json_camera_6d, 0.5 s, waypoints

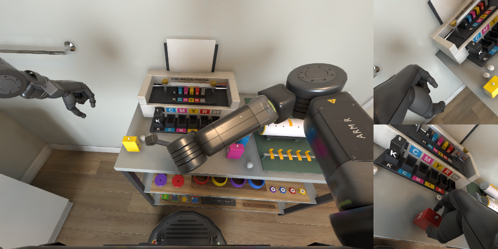R 19 102 544, 0 62 78, 31 -74 59, 23, tips 15 21 125, 15 73 126, 7 44 74, -10 40 66, -21 39 60. L -341 -53 514, 1 62 78, -27 76 -60, 21, tips 15 -22 124, 15 -72 126, 7 -44 74, -10 -40 66, -21 -39 59. Base. Head 0 50. Camera 562, 0 -62 -78
{"right": {"position": [0.019, 0.102, 0.544], "rotation": [-0.950, -0.246, 0.194, 0.313, -0.743, 0.592], "gripper": 0.023, "thumb": [0.015, 0.021, 0.125], "index": [0.015, 0.073, 0.126], "middle": [0.007, 0.044, 0.074], "ring": [-0.010, 0.040, 0.066], "little": [-0.021, 0.039, 0.060]}, "left": {"position": [-0.341, -0.053, 0.514], "rotation": [0.964, 0.205, -0.170, -0.266, 0.757, -0.597], "gripper": 0.021, "thumb": [0.015, -0.022, 0.124], "index": [0.015, -0.072, 0.126], "middle": [0.007, -0.044, 0.074], "ring": [-0.010, -0.040, 0.066], "little": [-0.021, -0.039, 0.059]}, "base": [0.000, 0.000, 0.000], "head": [0.001, 0.873]}

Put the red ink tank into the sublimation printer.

{"right": {"position": [0.019, 0.105, 0.547], "rotation": [-0.949, -0.247, 0.194, 0.314, -0.743, 0.591], "gripper": 0.015, "thumb": [0.015, 0.026, 0.125], "index": [0.015, 0.067, 0.126], "middle": [0.007, 0.044, 0.074], "ring": [-0.010, 0.040, 0.066], "little": [-0.021, 0.039, 0.060]}, "left": {"position": [-0.341, -0.053, 0.514], "rotation": [0.964, 0.205, -0.170, -0.266, 0.757, -0.597], "gripper": 0.021, "thumb": [0.016, -0.022, 0.125], "index": [0.015, -0.071, 0.126], "middle": [0.007, -0.044, 0.074], "ring": [-0.010, -0.041, 0.065], "little": [-0.022, -0.039, 0.060]}, "base": [0.000, 0.000, 0.000], "head": [0.001, 0.872]}
